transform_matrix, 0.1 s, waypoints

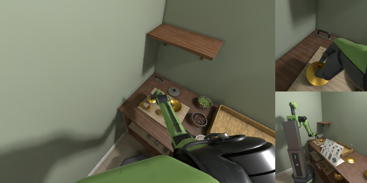R 575 -261 84, 30 31 -90, 72 -69 0, 14, tips 16 26 125, 15 65 125, 6 45 63, -10 43 56. Base. Head -14 54. Camera 123 -19 845, 57 -14 -81, -24 -97 0
matrix: 0.621 0.724 0.299 0.575 0.654 -0.689 0.312 -0.261 0.432 0.002 -0.902 0.084; gripper: 0.014; thumb: 0.016 0.026 0.125; index: 0.015 0.065 0.125; middle: 0.006 0.045 0.063; ring: -0.010 0.043 0.056
base: 0.000 0.000 0.000
head: -0.242 0.942

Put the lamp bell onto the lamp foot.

matrix: 0.613 0.730 0.302 0.568 0.656 -0.684 0.320 -0.268 0.440 0.002 -0.898 0.161; gripper: 0.000; thumb: 0.021 0.058 0.113; index: 0.021 0.037 0.113; ring: -0.010 0.042 0.056
